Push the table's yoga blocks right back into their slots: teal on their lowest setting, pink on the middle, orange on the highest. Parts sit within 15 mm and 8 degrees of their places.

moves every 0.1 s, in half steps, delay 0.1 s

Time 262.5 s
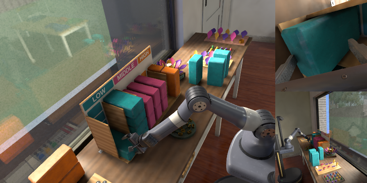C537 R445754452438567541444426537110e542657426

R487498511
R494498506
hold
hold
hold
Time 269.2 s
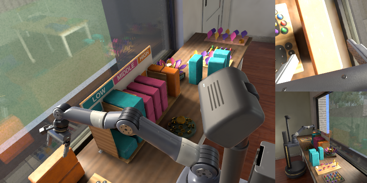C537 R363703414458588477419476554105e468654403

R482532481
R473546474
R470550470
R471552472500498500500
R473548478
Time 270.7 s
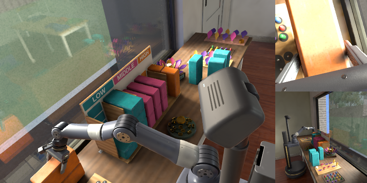C537 R358722402458588477419476553084e464659398

R503478501
R503476501
R503478501
R504480501
R503486501
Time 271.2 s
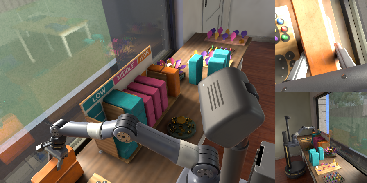C537 R358717401459588477419476553054e464658397

hold
R503498501500500500497
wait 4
R504478501
R505454502
R510424509504500501500
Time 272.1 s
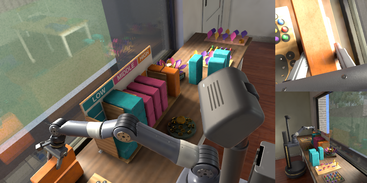C537 R358713402459588477419476553054e465657397

R519408518511500500500
R532400531516502503500
R541404543521502505500
R550408550525500506500
R556416554529500504500
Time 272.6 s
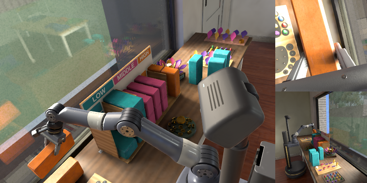C537 R364691408457589488420468550054e471648397

R561420557531502504500
R564426558529502504500
R569428560529502504500
R573430565532502505500
R577436566534502505500
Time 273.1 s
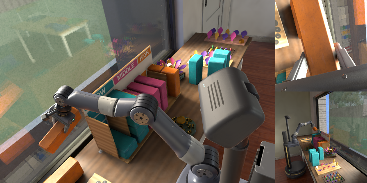C537 R382668426453587516422450539054e493628394

R578442563533502503500
R581448564531502504500
R584452567532502505500
R584458567533502503500
R586464567532502501500
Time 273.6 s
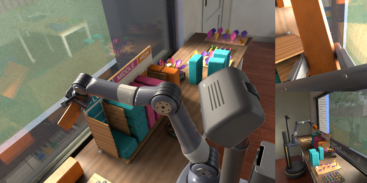C537 R401655442450577540425438524054e510619391

R590470567532502501500
R592474566530504502500
R592482566530504502500
R592490565532502499500
R592498565530502495500
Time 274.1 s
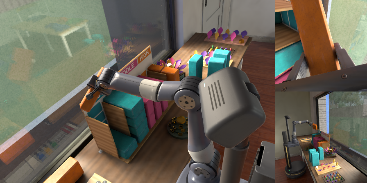C537 R425648461450560562427432507054e530614386

R592504565528504496500
R591510563526504495500
R590516561526502495500
R593520562525502493500
R593520558525502493500
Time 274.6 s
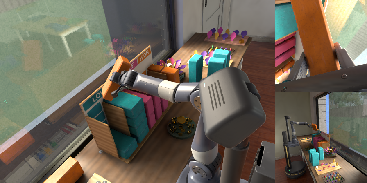C537 R450650478453543577424436490054e541613380

R592520554523500494500
R594524553523500492500
R596526554522500490500
R595526551517498489500
R594524547516496490500
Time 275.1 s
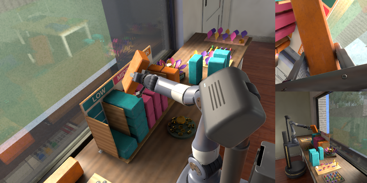C537 R478658495456528585419447475054e543613376

R597526544515496488500
R598528541512494487500
R595528540510492488500
R597532537510492488500
R596534535508490487500
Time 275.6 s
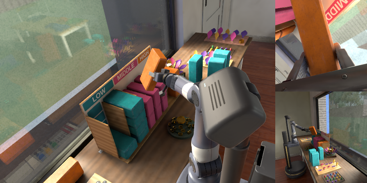C537 R502665506453523585416459465054e541613382

R595538533506488487500
R593540532506488487500
R593544532505488485500
R588550532505486485500
R584558531503484484500
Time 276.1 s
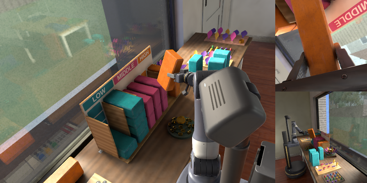C537 R528676515447524581416473453054e545615399

R576564532501484485500
R569574537501484485500
R559580540501484485500
R545582543501482485500
R533588545501480485500
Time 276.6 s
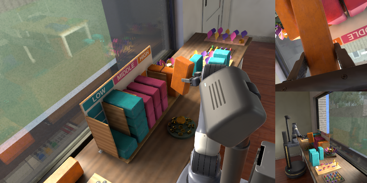C537 R548695525438532572422486439054e559625421

R517592551502480487500
R499588556502480489500
R478584557502480489500
R462580559501482491500
R448568557502484493500
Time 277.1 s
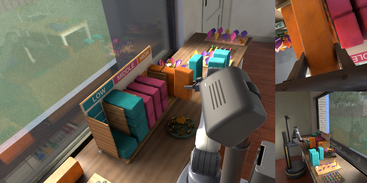C537 R551720540430540559435496425054e568644444

R441558553502486495500
R449542540503490497500
R463524526502494499500
R481508511
hold
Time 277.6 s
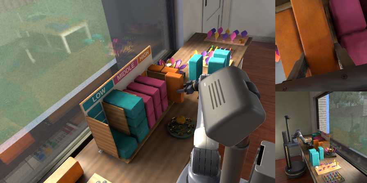C537 R538735553425542551444500417054e564660457

hold
hold
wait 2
R499496496
R496496495
hold
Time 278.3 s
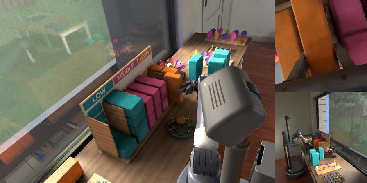C537 R537735553425542551444500417054e563661457

hold
hold
R493502505502498499500
R485508512
R478514516
R476518517
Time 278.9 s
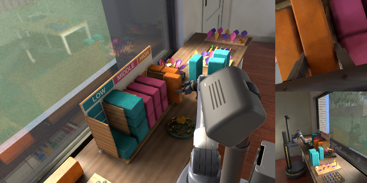C537 R534736555424542550445500417054e562663459

R478522515
R479522512
R488516507
R492510503500500500536
hold
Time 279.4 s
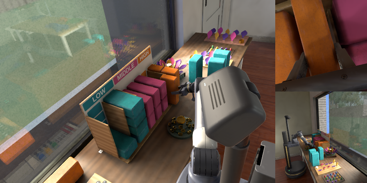C537 R530742559425542550445500417054e560668462

R499500498
hold
hold
hold
hold
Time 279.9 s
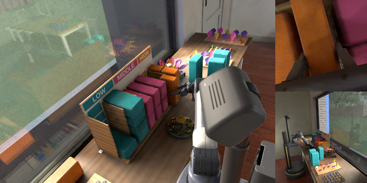C537 R529742559424542550445500417061e560669462

hold
hold
hold
hold
hold
R513492489
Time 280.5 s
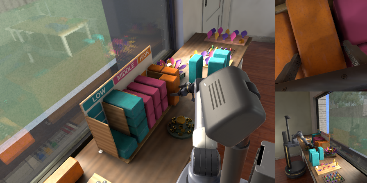C537 R529742559424542550445500417090e560669462

R530484476
R548474461
R556464450500502500500
R538446440497510503500
R507432431496516506515
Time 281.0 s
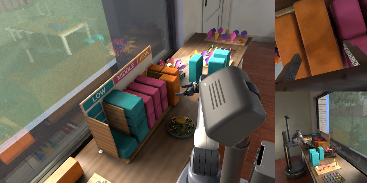C537 R541734548426542553442499419090e565656454

R472430434494518506500
R448434444492520507500
R434438452492520507500
R427440452494520506500
R423444458494520506500
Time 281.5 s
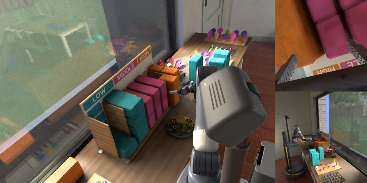C537 R527716533434541564427490432105e553633436

R420446461494520506500
R418448462494520506500
R416450462494518506500
R417452464494518506500
R416454462494518506500
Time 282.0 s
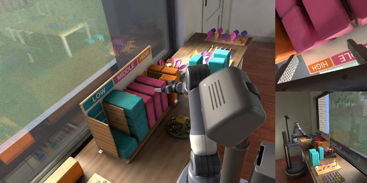C537 R504702522445541573417481448105e540621418

R414456461494518506500
R414458461492516507500
R415460459492516507500
R417458458492516507500
R415460454489514506500
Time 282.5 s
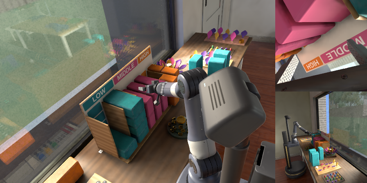C537 R480691511455543578411472464105e533616402

R419462453487514505500
R418466449485512505500
R416470445483510506500
R417476441479510506500
R417476436477510506500
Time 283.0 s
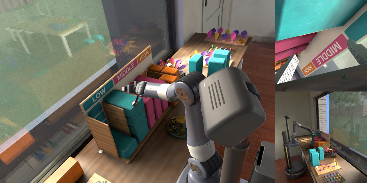C537 R460682498461552576409464478105e530615395

R419480436476508504500
R419486436476506504500
R418490434474506505500
R419494429472506506500
R421498429470506506500
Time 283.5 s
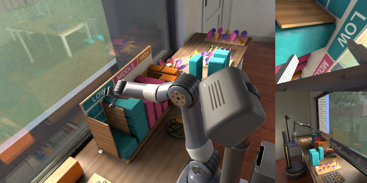C537 R435678477464568563411455497105e523616393

R420504427470504505500
R418510428470504505500
R418516428470504505500
R423522430470504505500
R423528430468504505500
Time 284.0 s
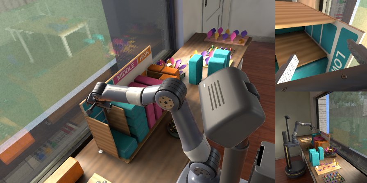C537 R412682457463583543413454514105e509620396

R424540432468506505500
R427548435470506505500
R431556438469504503500
R432562442469502503500
R436566447472504504500
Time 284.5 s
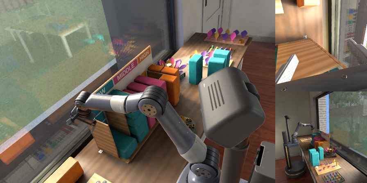C537 R392696439462591519415458532105e492630399

R440568447472504504500
R441572449472504504500
R442574451472504504500
R444576450472504504500
R448576451474506503500
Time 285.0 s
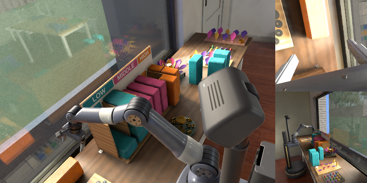C537 R375716425461592496417467545105e476644402

R449576453474506503500
R451572454474504503500
R464558464478502504500
R478536476486502503500
R491514488
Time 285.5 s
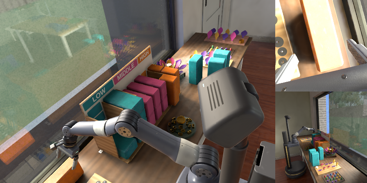C537 R363733414459589479420475554105e466657403

hold
hold
hold
hold
R505498502
R506498504
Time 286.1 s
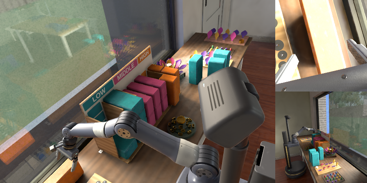C537 R362734413458588478420476555105e465659403

R506498504
hold
hold
R491512493498500501500
R476528485
